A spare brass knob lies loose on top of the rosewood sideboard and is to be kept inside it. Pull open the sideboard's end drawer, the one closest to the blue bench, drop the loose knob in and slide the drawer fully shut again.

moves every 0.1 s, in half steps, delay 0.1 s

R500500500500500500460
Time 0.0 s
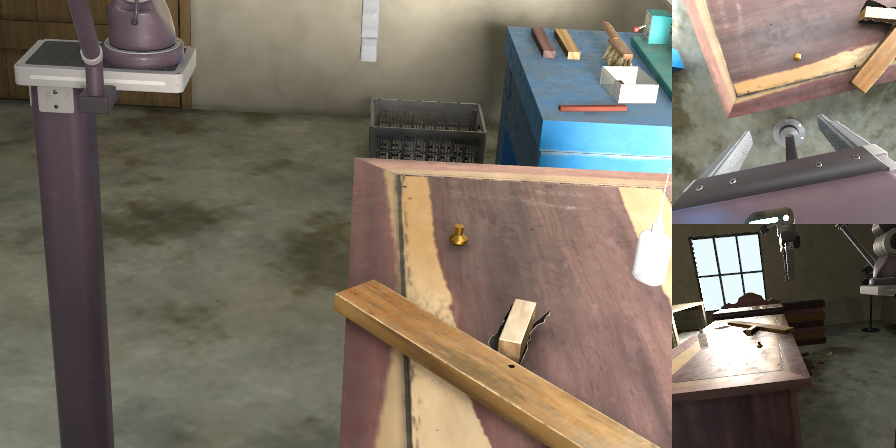C526 R522621657500600500496500400110e470522670

R497518502501500497460
R491548504499500496460
R485578506500500493500
R482598505500500490460
R479610505499500488474
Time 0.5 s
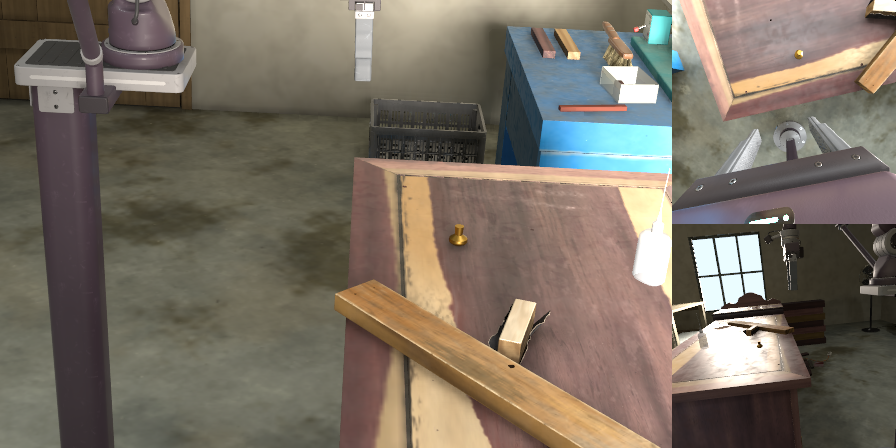C526 R520633657504600500496500400071e473524671

R477612506499500488500
R477612506499500488500
R479610508501500487500
R477612509501500487500
R476612507499500488500
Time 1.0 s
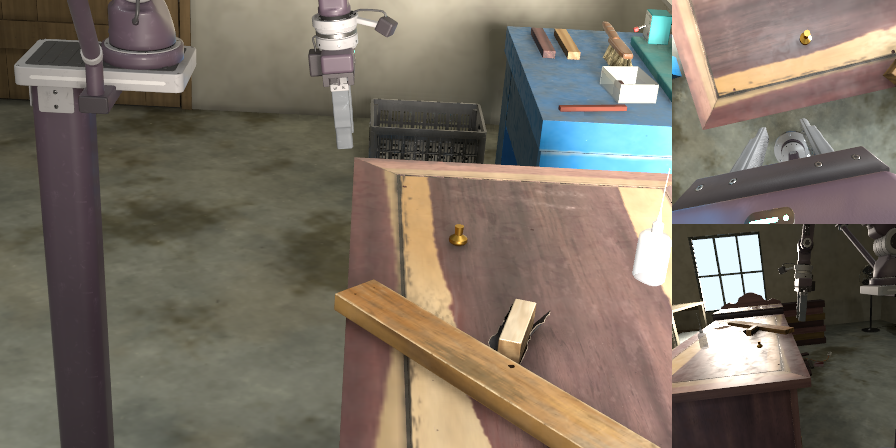C526 R514662659514599500496500400055e489535671

R480612506498500487500
R482610505499500484500
R487604506500500478500
R496594505499500471500
R505584504500500466500
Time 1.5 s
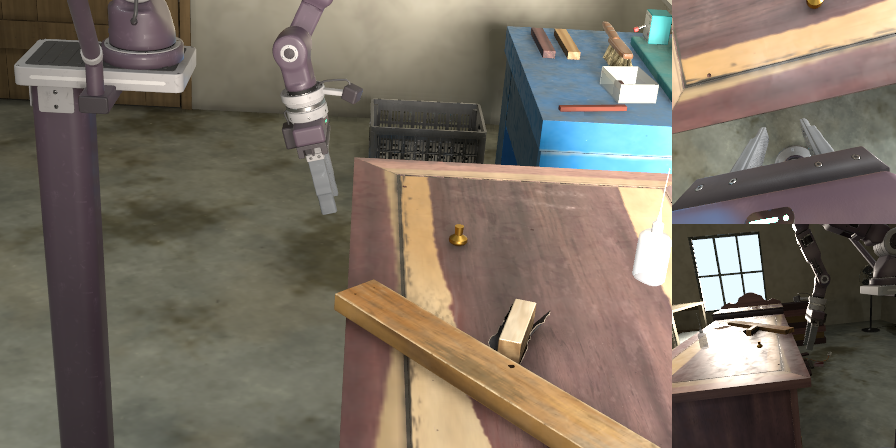C526 R510690660528596499497500400055e511565668

R511572505500500461500
R514564503499500460500
R514558503498500458500
R513552501498502462500
R511542502500500468500
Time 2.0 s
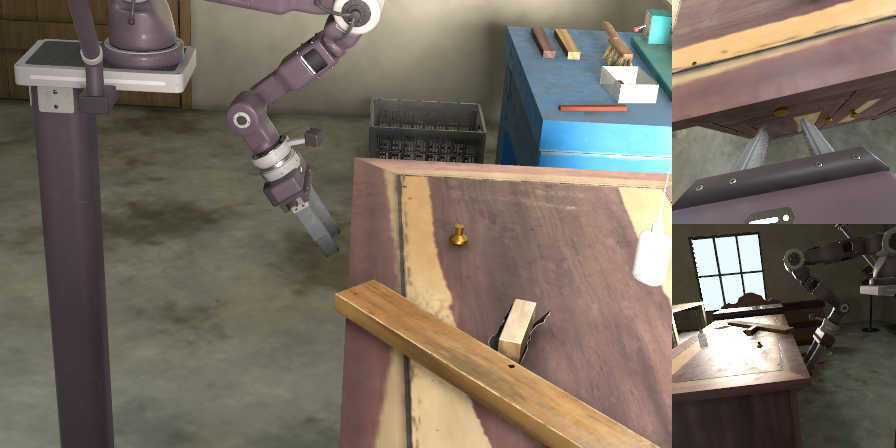C526 R512708661558581498497500400055e517606661

R508530502500500476500
R504520499499500484500
R503512501499500491500
R503506501
hold
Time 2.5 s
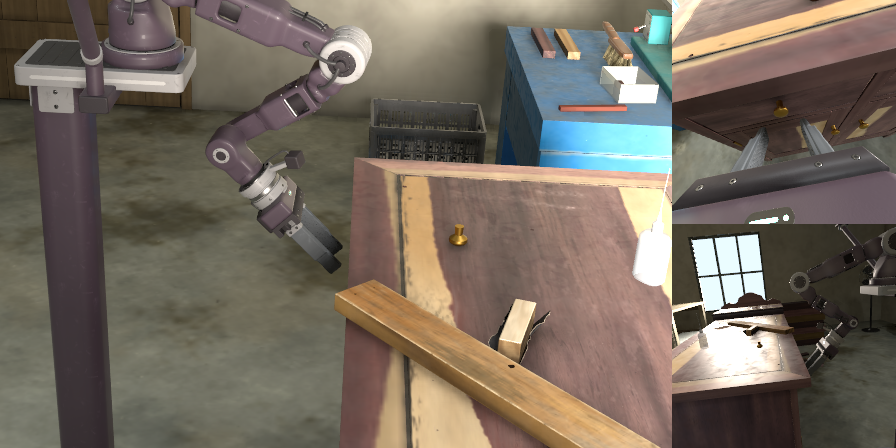C526 R514714661570571497497500400055e513625660

R500500500502500499500
R500500500
hold
hold
R514504500500500500491
R529510499
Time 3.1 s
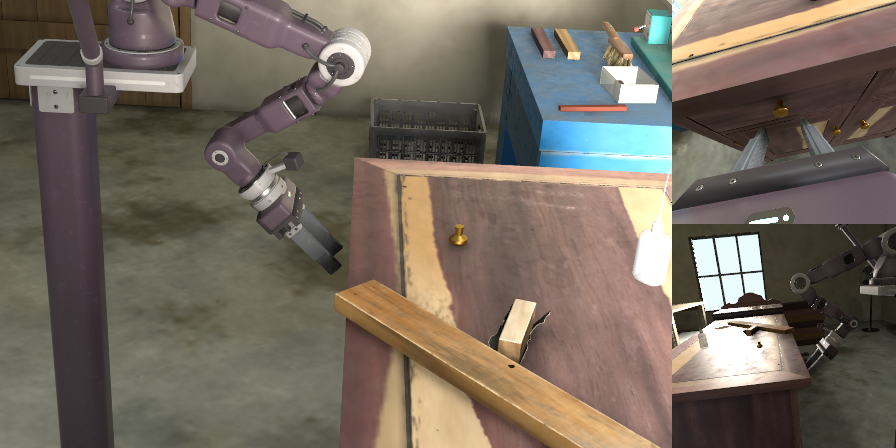C526 R514714661571571498497500400055e513626660

R542514500499500498500
R546514500
R542512498499500498500
R532510497
R518506497
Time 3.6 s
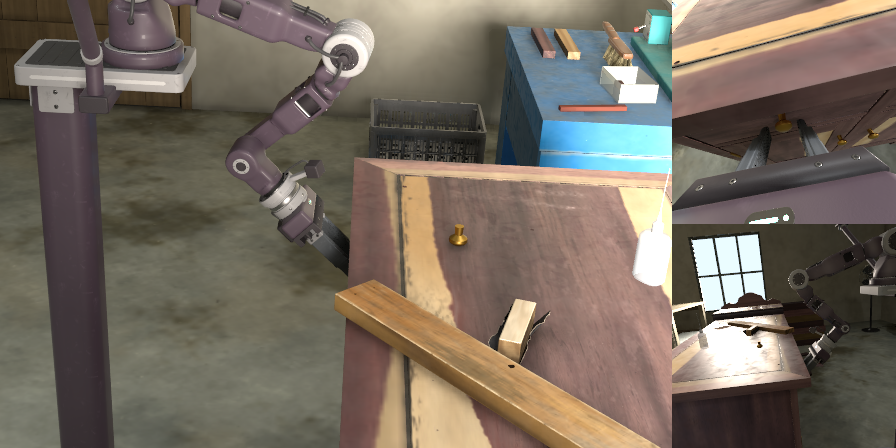C526 R524718661572570498497500400046e514622661

R507502500500500500460
R503500501500500500460
R503502501500500500471
hold
hold
R480502502501500509500
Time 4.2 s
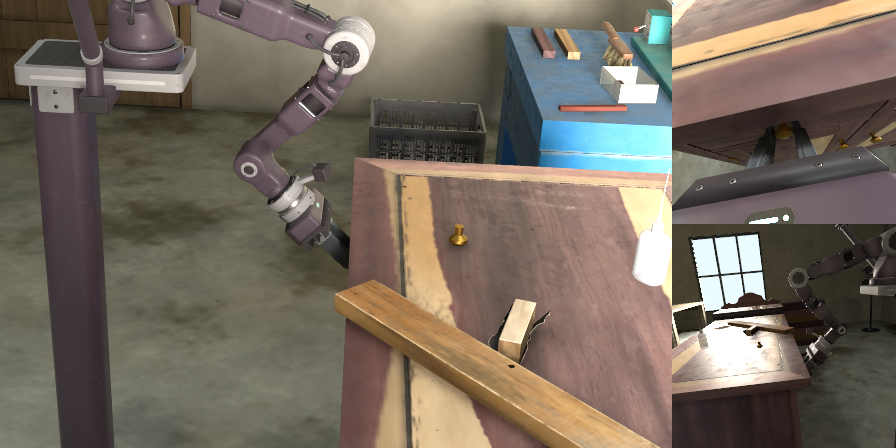C526 R526718661572570497497500400029e515621661

R453504503501500519500
R425504504502500530500
R413504504502500535500
R406504505503500537500
R401504505502500538500
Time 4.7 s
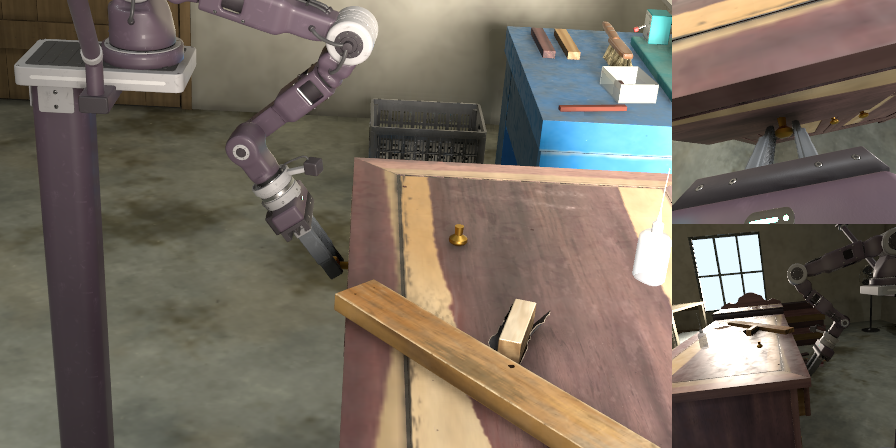C526 R512719661556583498497500400029e516618661

R401504505502500538500
R403502504502500538500
R401502505502500538500
R404502506502500538500
R416500505501500533500
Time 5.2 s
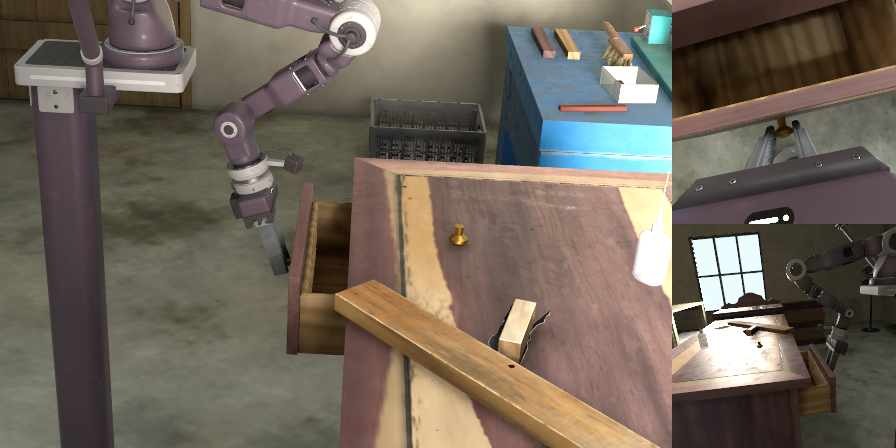C526 R489719662528596499496500400029e516614662

R433500505501498526500
R456500504501498516500
R478498503501500509521
R490498502
hold
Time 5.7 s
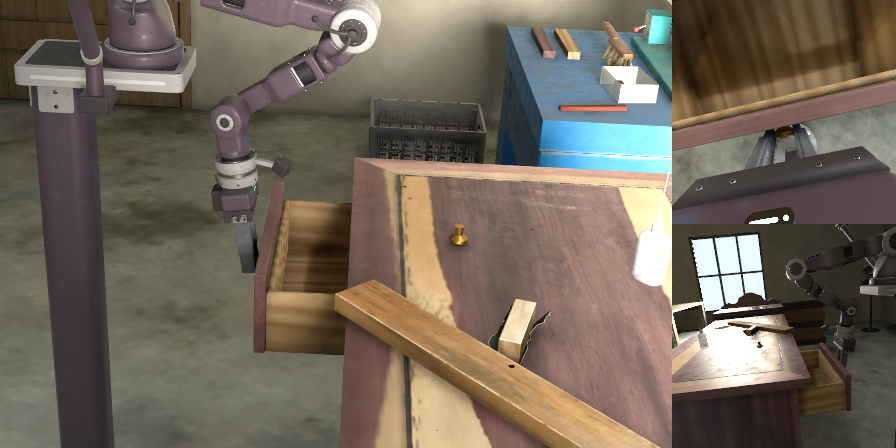C526 R478719663513599499496500400029e517614663

hold
R498500501501500502500
hold
hold
hold
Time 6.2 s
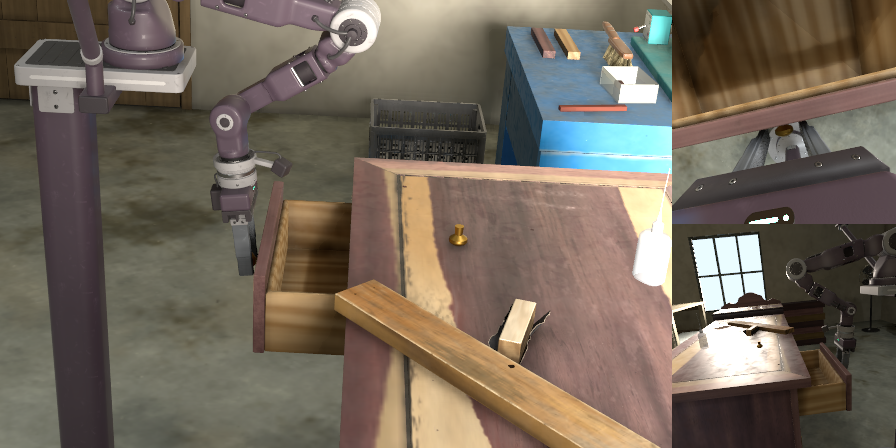C526 R477719663512599500496500400050e517613663

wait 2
R497484499500500510500
R494466499500500522500
R493446500502500530500
R493432500502500535500
R499412498501500533500
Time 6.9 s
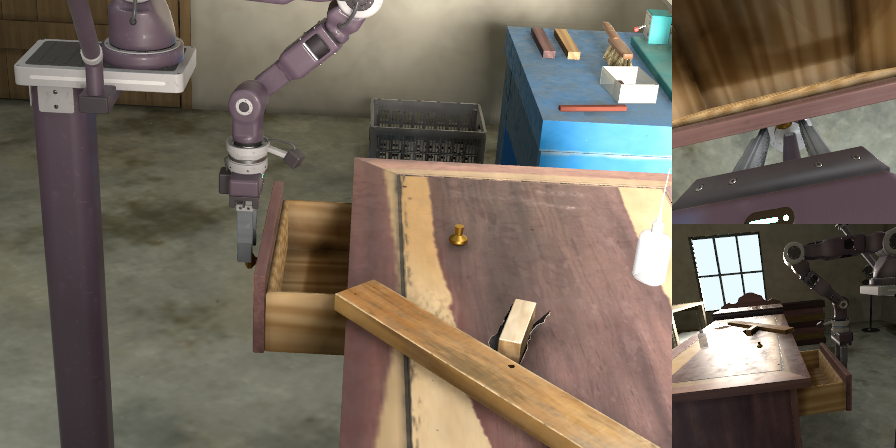C526 R476711663497600500496500400050e518601665

R512402496499500527500
R540408487499502516500
R566426479499504506500
R587444471499508496500
R600454465498508487500
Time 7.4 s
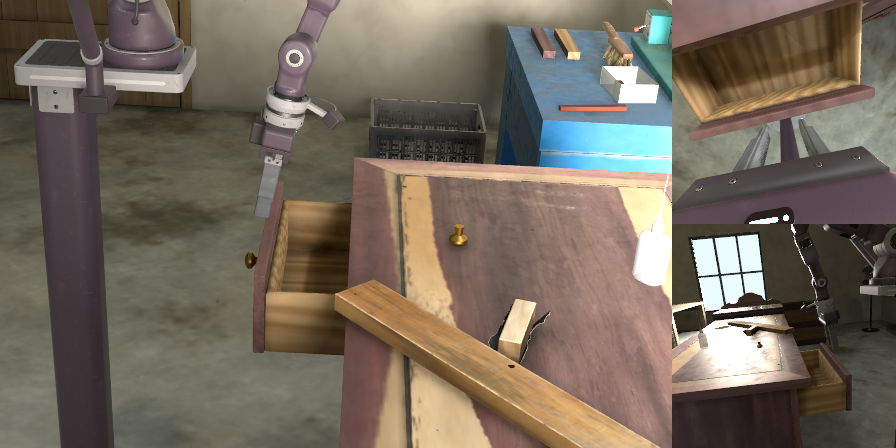C526 R485689660482598501494500400050e512566670

R605460461497508485500
R606464463496508483500
R609468464496510483500
R609472461497510482500
R609476461497510482500
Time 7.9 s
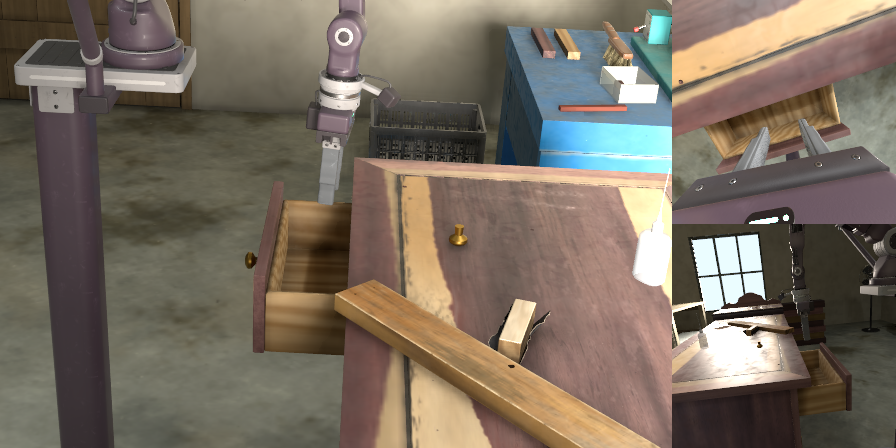C526 R512680651495600499486499401050e505554666

R609482461497510482500
R610490462496510483500
R610496462496508483500
R610498462496508481500
R607498462496510481500
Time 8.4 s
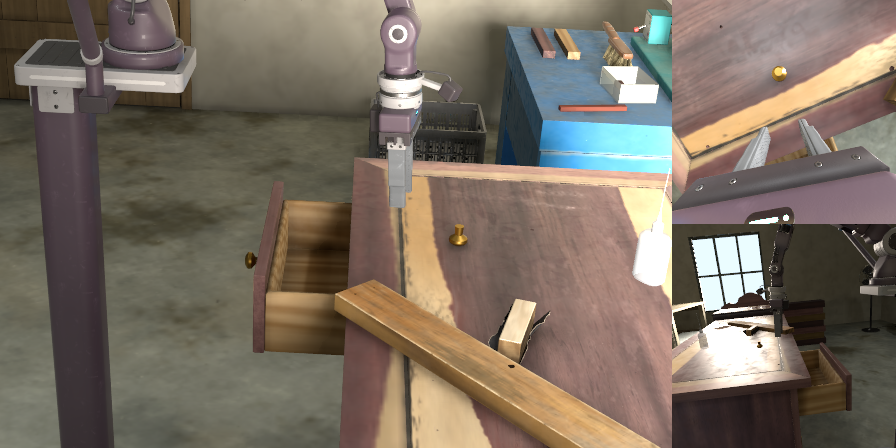C526 R540676641508600497478499403050e506556662

R592498468496508483500
R574498473498506487500
R551500482499504491500
R535500488498504494500
R518500495498502494500
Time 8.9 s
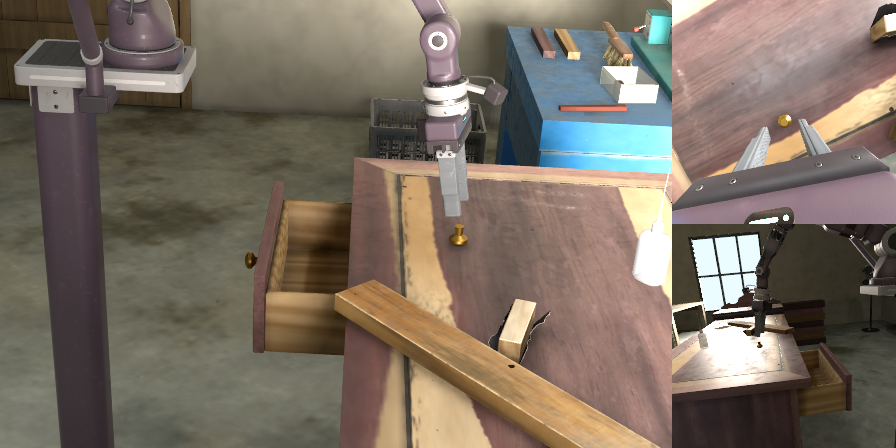C526 R558676635518598495472500404050e510564658

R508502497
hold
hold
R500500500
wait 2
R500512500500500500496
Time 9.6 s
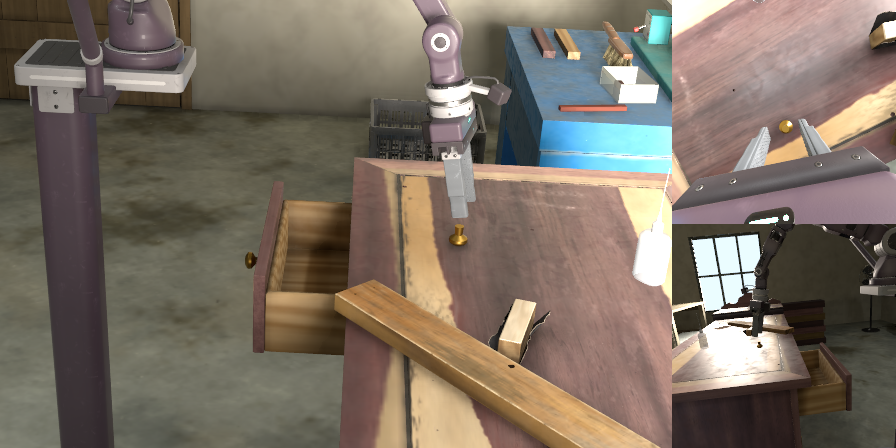C526 R561676634520598494471500404050e510565658

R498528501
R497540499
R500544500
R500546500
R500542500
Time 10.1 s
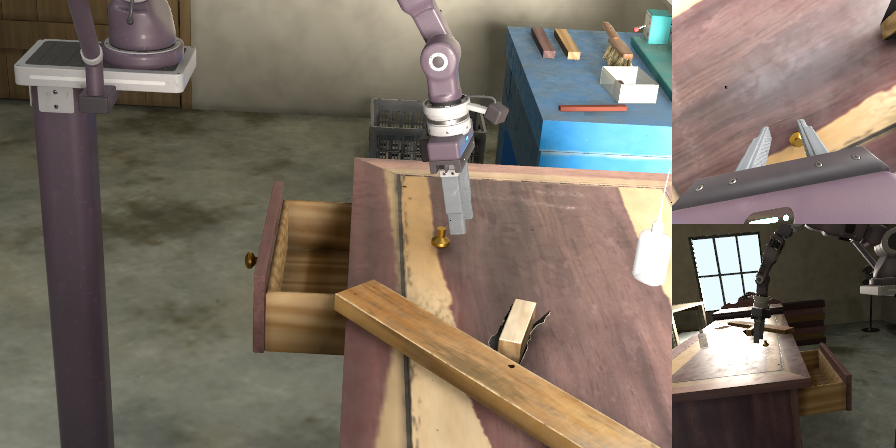C526 R560684634520598494471500404046e512570658

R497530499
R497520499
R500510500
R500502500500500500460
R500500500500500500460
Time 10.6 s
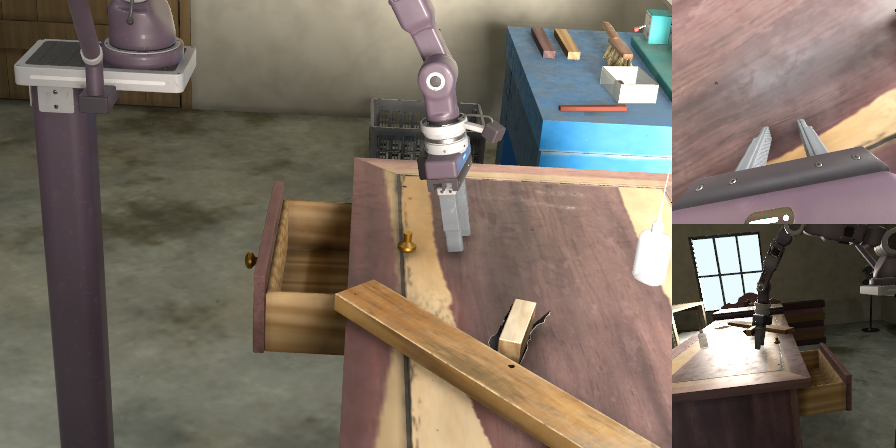C526 R560690634520598494471500404046e514576657

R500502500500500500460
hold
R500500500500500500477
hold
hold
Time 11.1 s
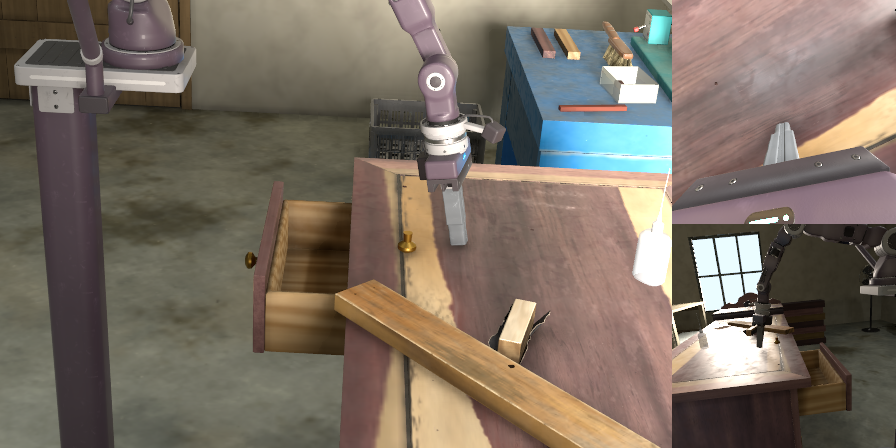C526 R560690634520598494471500404000e514576657

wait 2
R494478499500500500540
R488456496500500500540
R474442491500500500540
R459442487501500502540
R441458482501500502529
R432476479
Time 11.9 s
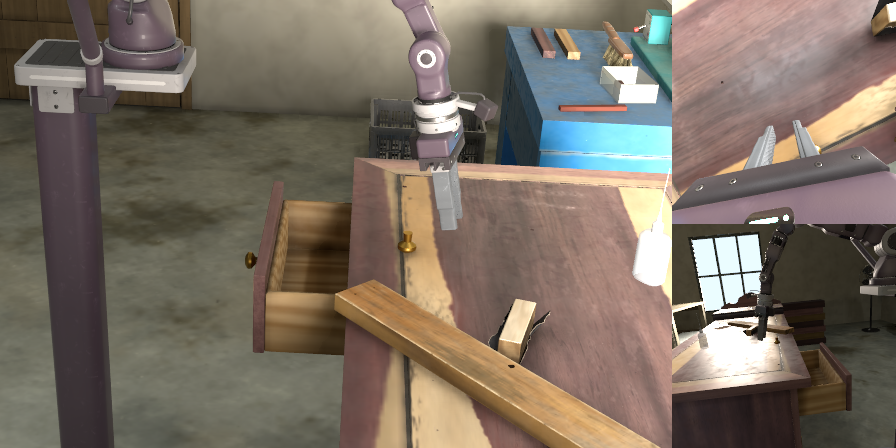C526 R555680632520598494471500404040e510565656

R435490480
R444494483
R460496489
R475498493
R488500496
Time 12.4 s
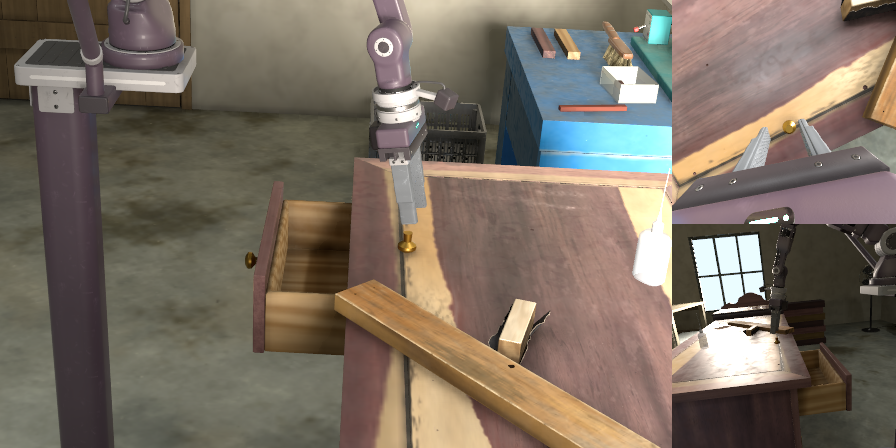C526 R541676628520598494471500404050e504557651

R493500497
hold
hold
hold
R500514500500500500496
R502528499
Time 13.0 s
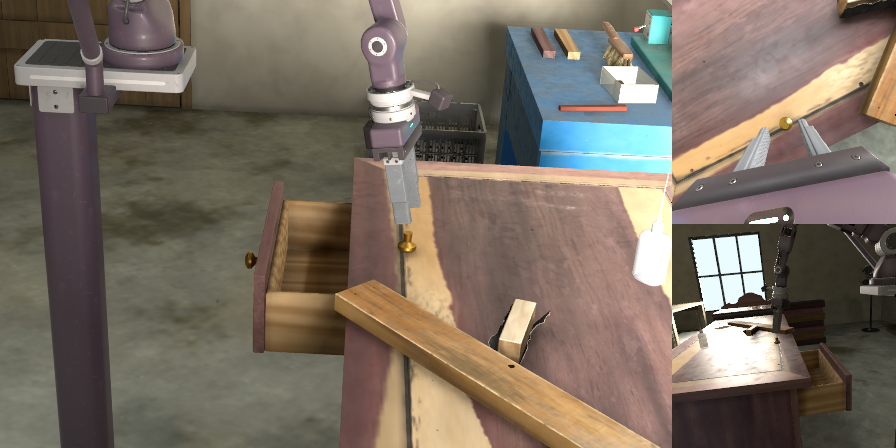C526 R539676627520598494471500404050e503556650

R503538498
R505542497
R503544498
R503540498
R503530498
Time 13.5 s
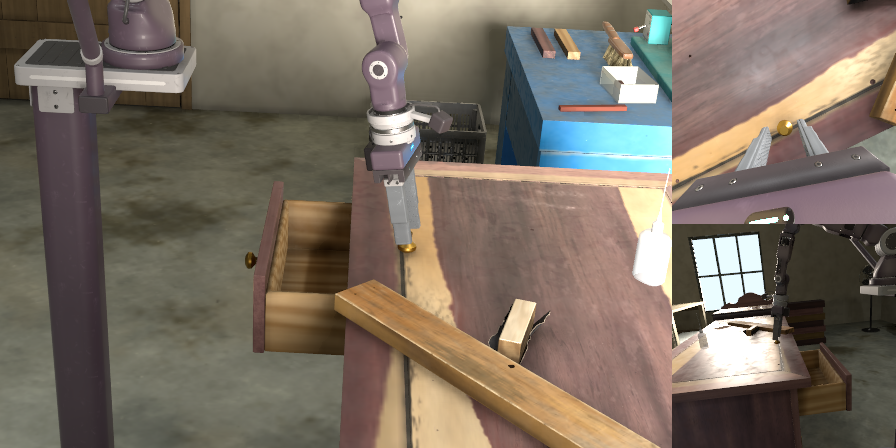C526 R539685627520598494471500404046e507564648

R502520499
hold
R500502500500500500460
R500500500500500500460
R500502500500500500460
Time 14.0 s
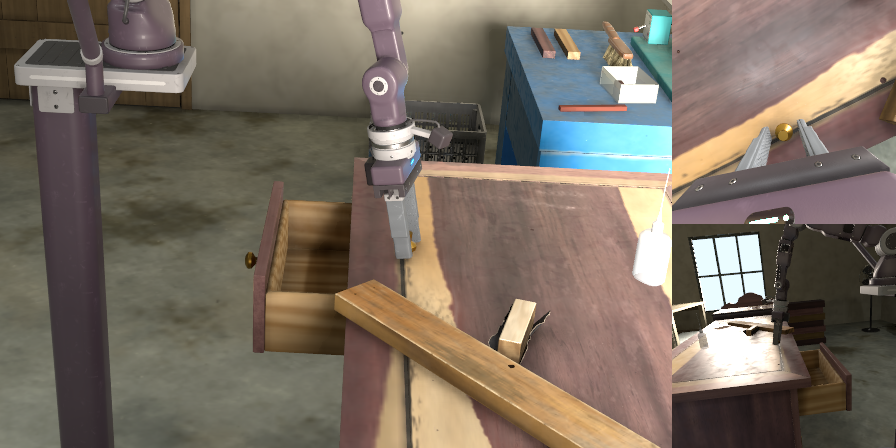C526 R540690626520598494471500404046e509568648

hold
R500500500500500500466
hold
R500500500
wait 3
R496472505
R489444515
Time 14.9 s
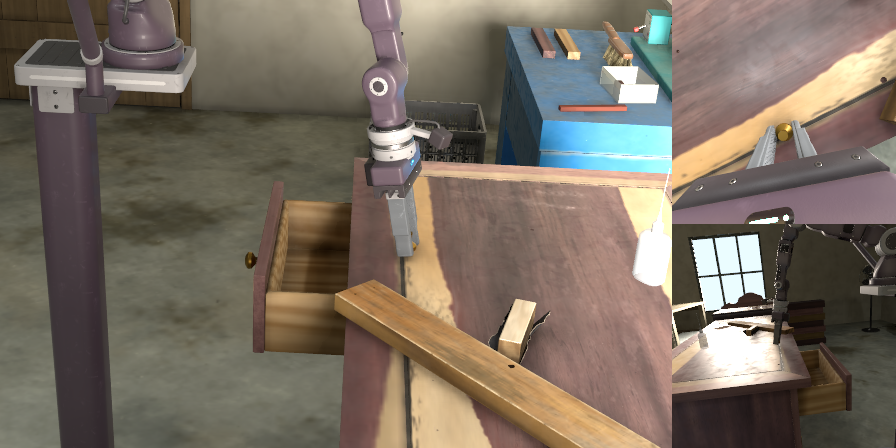C526 R540690626520598494471500404028e509568648

R471438535500494500500
R453450555498490501500
R438474572499484503500
R429494581502482503500
R424504587502480503500
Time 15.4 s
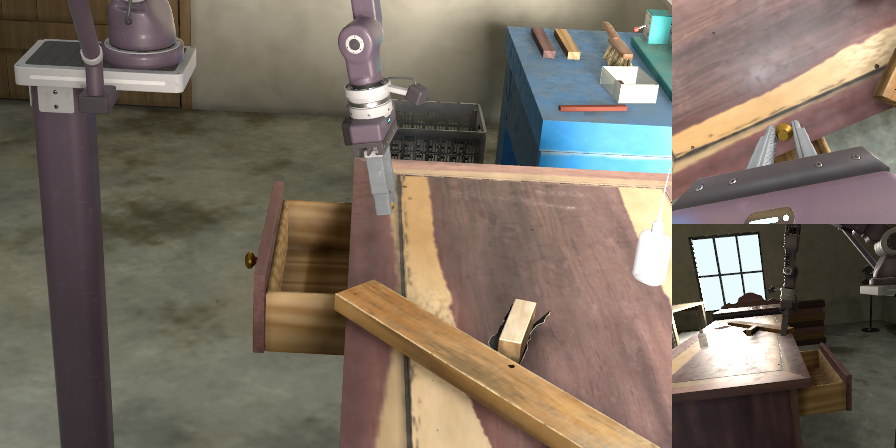C526 R529678639520598495479499402028e504554655

R423506590501480502500
R429514583501482502500
R434528577502484503500
R454556554501488502500
R473584531
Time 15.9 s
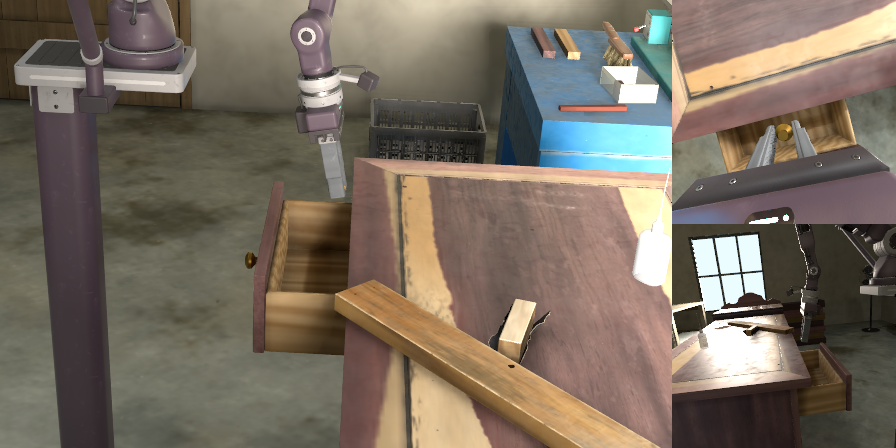C526 R512683659520598499494500400028e506555666

R489604512500496500500
R498608504502498499500
R500606500
R502598499
R502592499
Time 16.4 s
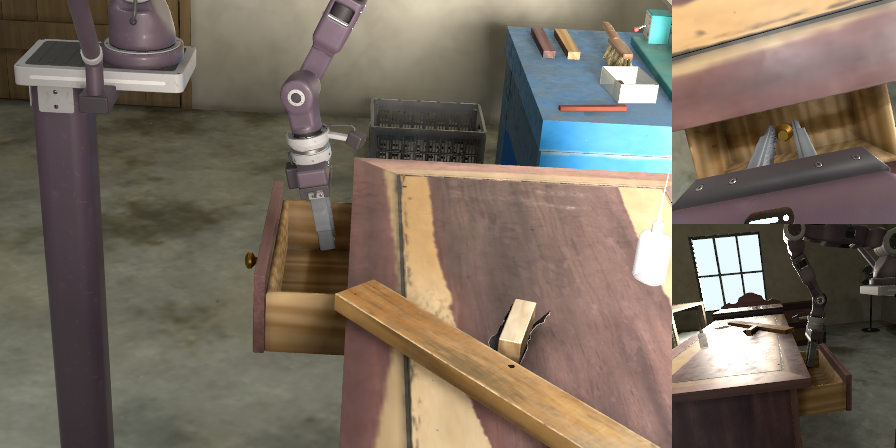C526 R510709662520598500497501400028e517583666

R503586501
R503568501
R503548501
R502526499
R500512500499500498520
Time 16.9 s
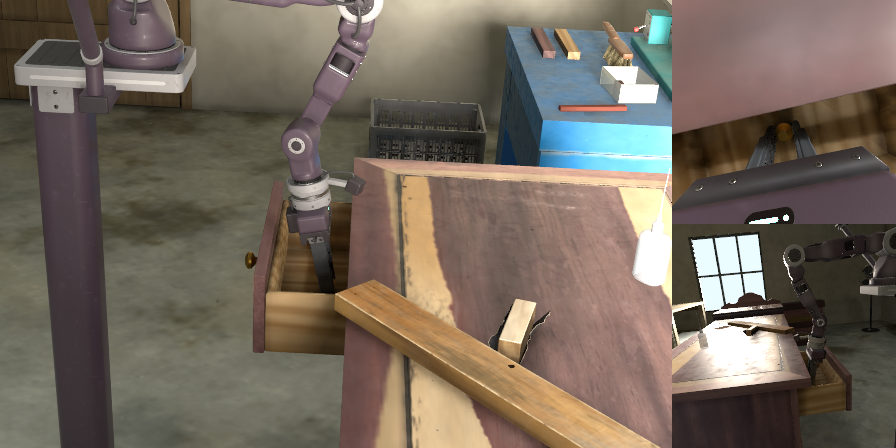C526 R511727662520598500497500400028e518603666

hold
R500500500
hold
hold
hold
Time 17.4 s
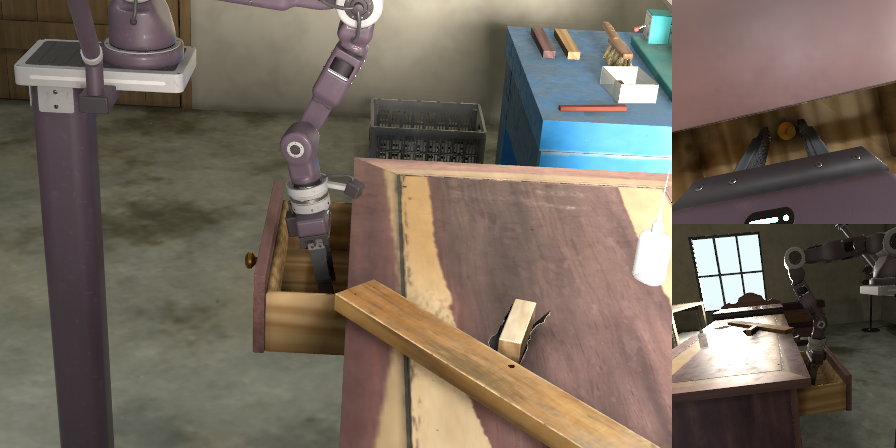C526 R511728662521598499497500400048e518605666

hold
hold
R491472501501500504500
R481440501501500512500
R474412501500500517500
R467400501500500522460
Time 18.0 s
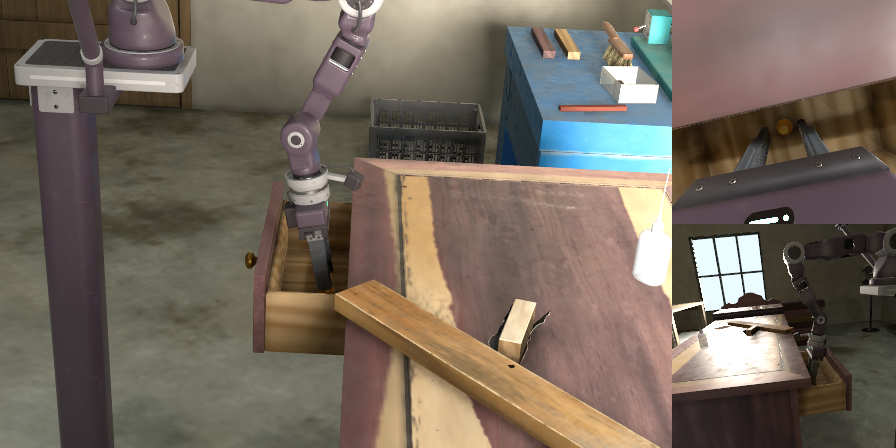C526 R509722662518598500497500400048e518598666

R460392501502500528460
R450394501501500533460
R431414502501500536500
R409440505501500536500
R390470503501500533473
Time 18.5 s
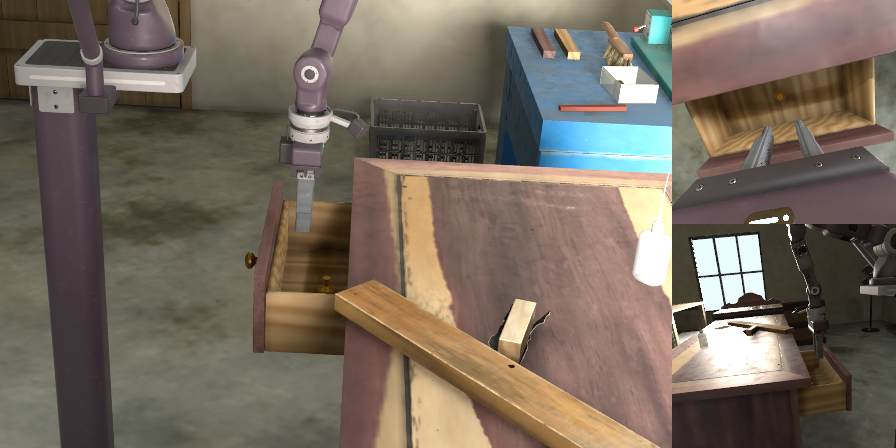C526 R497697662494600500497500400027e513570671

R386498504501500526500
R403536504501500512500
R426568502501500497500
R448592502500502486500
R468598503500502478500
